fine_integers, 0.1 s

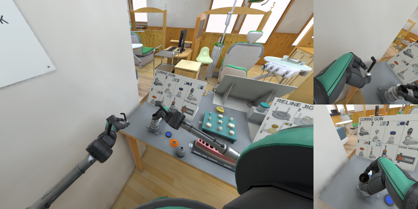R 503 -174 141, 45 49 -74, 74 -67 1, 17, tips 15 23 124, 15 67 126, 7 44 66, -10 40 58, -21 41 53. L 479 1 179, 44 -70 -57, -85 -53 -1, 9, tips 15 -31 124, 15 -65 125, 7 -45 65, -10 -42 58, -22 -41 53. Base. Head -20 40. Camera 86 -29 612, 71 -26 -65, -34 -94 0
50283,-17441,14115,-24592,-11000,-9515,1733,1495,2325,12442,1522,6736,12552,676,4381,6571,-977,4046,5807,-2149,4053,5310,47898,144,17900,21359,-11901,11302,905,1467,-3084,12434,1495,-6512,12517,660,-4465,6464,-983,-4198,5780,-2150,-4078,5254,0,0,0,-3488,6986

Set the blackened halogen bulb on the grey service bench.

50244,-17425,14743,-24589,-11001,-9522,291,1526,3515,12238,1636,5488,12256,676,4379,6330,-948,4101,5698,-2128,4105,5202,47899,143,17906,21359,-11900,11301,0,1483,-3682,12322,1601,-5878,12405,651,-4485,6415,-994,-4200,5774,-2115,-4078,5267,8,-3,1,-3485,6986
